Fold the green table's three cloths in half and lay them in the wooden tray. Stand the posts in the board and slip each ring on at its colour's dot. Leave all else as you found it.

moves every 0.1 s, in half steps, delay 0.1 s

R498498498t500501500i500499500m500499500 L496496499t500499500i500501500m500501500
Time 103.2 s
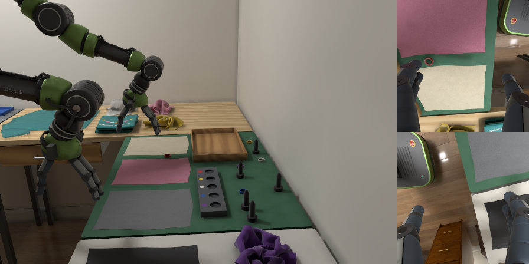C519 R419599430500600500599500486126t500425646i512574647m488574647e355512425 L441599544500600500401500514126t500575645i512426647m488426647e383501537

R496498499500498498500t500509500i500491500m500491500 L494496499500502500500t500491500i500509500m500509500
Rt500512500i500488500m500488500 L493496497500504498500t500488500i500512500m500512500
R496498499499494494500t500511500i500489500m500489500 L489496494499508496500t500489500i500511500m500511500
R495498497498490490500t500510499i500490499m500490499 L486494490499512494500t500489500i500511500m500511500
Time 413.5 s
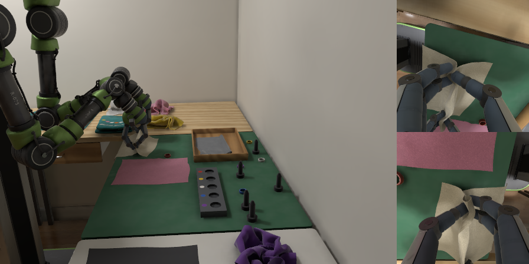C519 R437618555500600500401500486000t500502642i512515645m488513646e371597490 L437614592500600500598500519000t500490639i512476645m488478645e343597587

R500464500 L500464500
R500464500 L500460500500498500500
R500462498 L500458500500496500500
R500462498500502500500 L500456500
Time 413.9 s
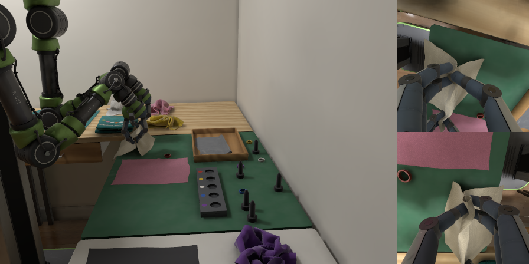C519 R437612555500600500401500486000t500502642i512515645m488513646e373596493 L437607592500600500598500521000t500490639i512476645m488478645e347598587

R500460498 L500458498
R500462498 L502460500500498500500
R502464498 L506460499500496500500
R508466497 L510462498
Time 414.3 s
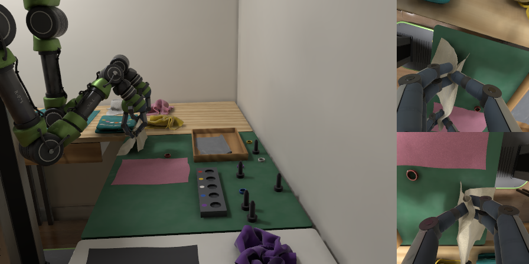C519 R437606555500600500401500486000t500502642i512515645m488513646e374595495 L437601592500600500598500522000t500490639i512476645m488478645e351598588

R514468496500502500500 L514464498
R522470497 L520468497502498500500
R528472496500504500500 L528472496
R534476495500504500500 L534476495500498500500
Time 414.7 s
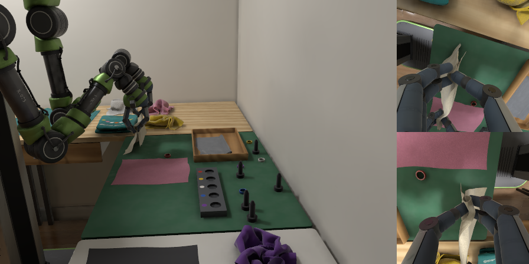C519 R441601555500600500401500488000t500502642i512515645m488513646e378594498 L441595592500600500597500524000t500490639i512476645m488478645e361598588

R538480494500504500500 L538480494500498500500
R542484494500504500500 L540484494500498500500
R541486492 L541486492
R541490492 L541490492
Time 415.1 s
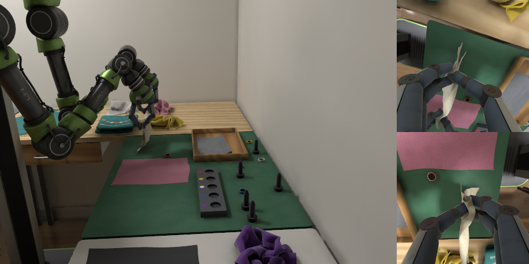C519 R447598554500600500401500490000t500502642i512515645m488513646e383592501 L448593591500600500597500525000t500490639i512476645m488478645e369597587

R541494492 L543494491
R543498491 L543498491
R545500491500502498500 L543500491
R545502489 L543502489
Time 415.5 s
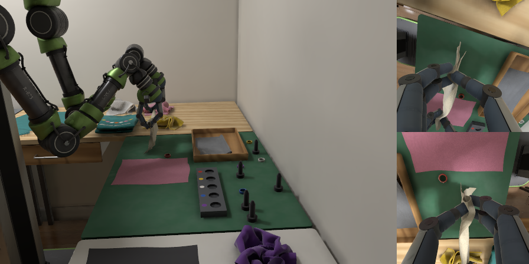C519 R455597553500600500400500490000t500502642i512515645m488513646e386591502 L455592590500600500597500525000t500490639i512476645m488478645e376596587

R543504489 L545502489
R543504489 L545504489
R543504489 L545504489500502498500
R541504490 L541504492
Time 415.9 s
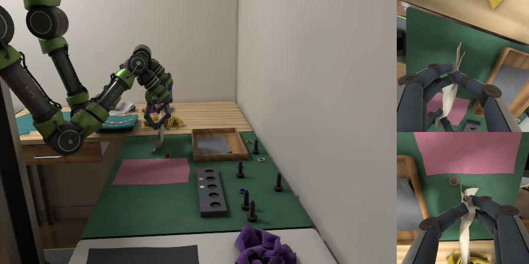C519 R461598552500600499400500491000t500502642i512515645m488513646e389590503 L462593588500600500597500525000t500490639i512476645m488478645e380595587

R539502492 L537502492
R533502493 L533502493
R527502494 L527502492
R519502493 L519500495
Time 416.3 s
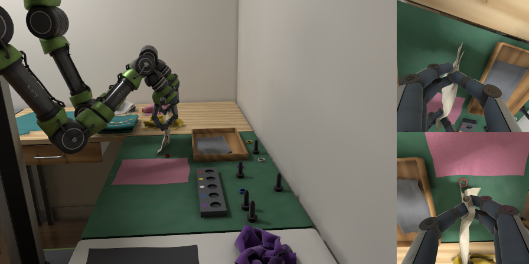C519 R468599551500600499400500491000t500502642i512515645m488513646e393589503 L468594587500600500597500524000t500490639i512476645m488478645e385594586

R512500496 L512500496
R506498497
hold
hold
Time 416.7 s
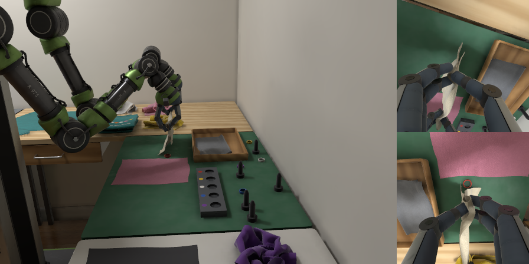C519 R470599550500600500400500491000t500502642i512515645m488513646e394588503 L470594587500600500597500524000t500490639i512476645m488478645e386593586

hold
hold
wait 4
R502500500 L502498498
R506502499 L508500499
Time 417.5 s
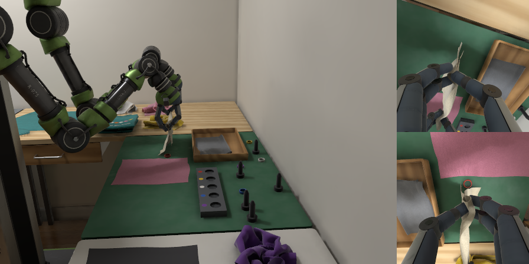C519 R470599550500600500400500491000t500502642i512515645m488513646e394588503 L470594587500600500597500524000t500490639i512476645m488478645e386593586

R514504498 L516502498500502500500
R520506497500502500500 L524504498
R528508498502504500500 L530504499
R532512497 L536504499
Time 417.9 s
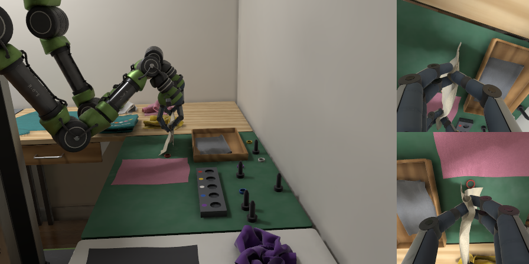C519 R473600550500600500400500491000t500502642i512515645m488513646e395588504 L473594587500600500597500523000t500490639i512476645m488478645e388592586

R536512499500504500500 L538506498
R536512499500504500500 L540506498
R536512499500504500500 L540508498
R534516497500504500500 L538508498500502500500
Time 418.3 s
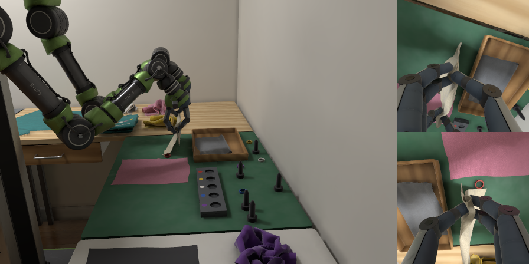C519 R479602550500600500400500494000t500502642i512515645m488513646e398586504 L480596587500600500597500523000t500490639i512476645m488478645e392591586

R534516497 L536508499
R532518497 L534508499
R530518497 L534508497
R528520498 L534510497
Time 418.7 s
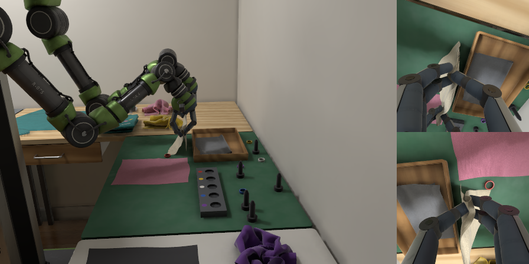C519 R485605550500600500400500495000t500502642i512515645m488513646e401584505 L486597587500600500598501522000t500490639i512476645m488478645e397589586

R528516498 L532510497
R530514497 L534508499500502498500
R530510497 L534508499
R530508499500500502500 L535506501
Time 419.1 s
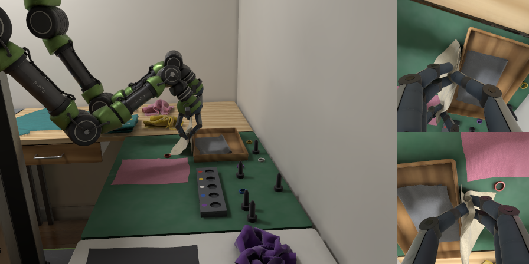C519 R490608549500600500400500495000t500502642i512515645m488513646e404583505 L492599586500600500598501522000t500490639i512476645m488478645e400587586

R530504499 L535504501
R530502499 L535504501
R530502499500502502500 L536504501
R530502499 L535506501502502500500
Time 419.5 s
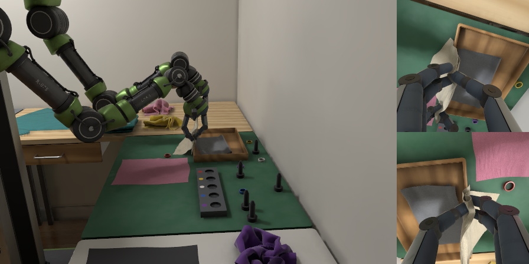C519 R495609549498600500400498495000t500502642i512515645m488513646e407581506 L498600587500600500598500521000t500490639i512476645m488478645e404585586

R531502501500500502500 L535506501
R531502501500500502500 L535506501
R528502500500500502500 L535508501
R528504500500500502500 L535508501500502498500
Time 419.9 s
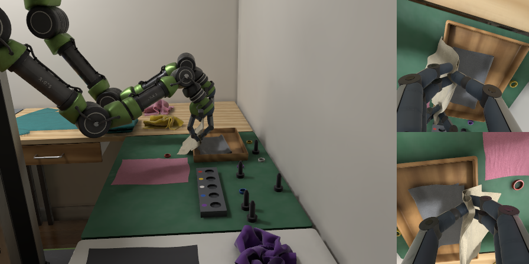C519 R500610550497600500400497496000t500502642i512515645m488513646e412577507 L504602587499600500598500520000t500490639i512476645m488478645e408582586

R528504500500500502500 L535510501
R528502500501500504500 L534510499
R528502500 L535510501500502500500
R528502500 L535510501
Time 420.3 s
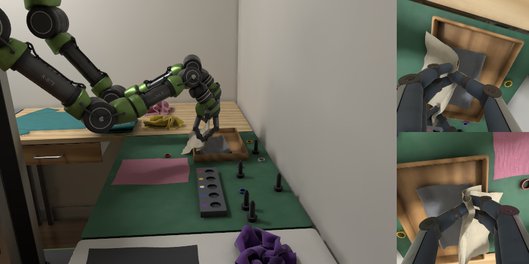C519 R506611550494600500400494496000t500502642i512515645m488513646e417573509 L511604587500600500598500519000t500490639i512476645m488478645e413579586

R528502500500500502500 L533508501500502500500
R528504500 L533510501500502498500
R526504500500500502500 L531510501500502498500
R524504500500500502500 L531512501500502498500
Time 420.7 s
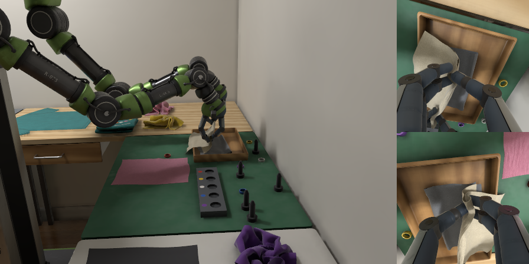C519 R510612550493600500400493496000t500502642i512515645m488513646e420570509 L516606587500600500598500518000t500490639i512476645m488478645e416576586

R522504501500500502500 L526514500500502500500
R522506499500500502500 L524516500
R522508499 L522518499500502500500
R520508499 L522518501
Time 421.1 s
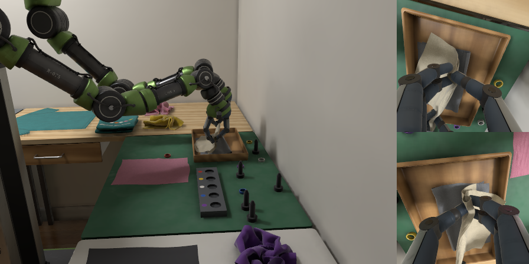C519 R515613550492600500400492496000t500502642i512515645m488513646e425564510 L521609588499600500598501517000t500490639i512476645m488478645e420573586

R520508501500500500500 L522518501500504498500
R518508501 L522518501
R520508501500500502500 L522520499
R518508499 L522518499
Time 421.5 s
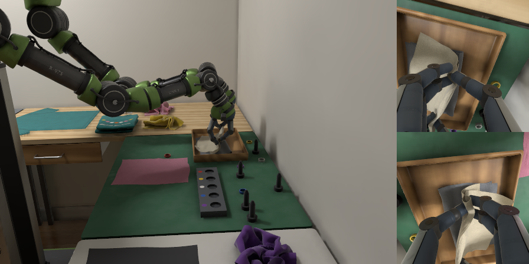C519 R518615551491600499400491496000t500502642i512515645m488513646e427561511 L525612588500600500599500516000t500490639i512476645m488478645e422571587

R518506499 L522516499
R514506498 L518514499500502500500
R512502498 L514510500
R506502499 L508506499
